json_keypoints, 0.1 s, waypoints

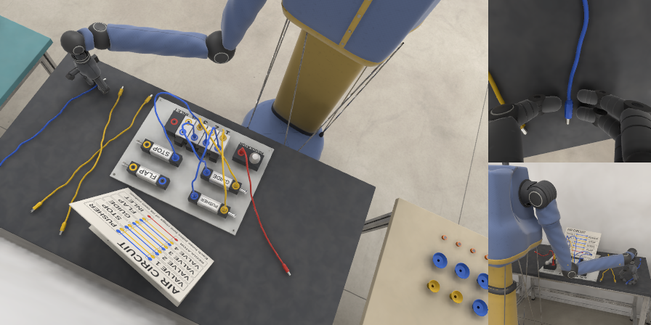R 603 -702 3, -1 0 -100, -16 -99 0, 24, tips 0 -25 158, 15 21 159, -15 22 159. Base. Camera 951 110 1251, -32 -10 -94, -56 82 10
{"arm": {"points": [604.1, -702.2, 123.4, 606.9, -680.5, 3.4, 599.8, -723.6, 3.4], "thumb": [0.0, -24.6, 157.6], "index": [15.2, 21.2, 159.4], "middle": [-15.2, 22.0, 159.4]}, "base": [0.0, 0.0, 0.000]}

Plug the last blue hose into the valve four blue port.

{"arm": {"points": [603.6, -701.8, 121.1, 605.8, -682.1, 1.1, 599.2, -721.7, 1.2], "thumb": [0.0, -21.3, 159.0], "index": [15.2, 18.5, 160.4], "middle": [-15.2, 18.9, 160.5]}, "base": [0.1, -0.3, 0.000]}
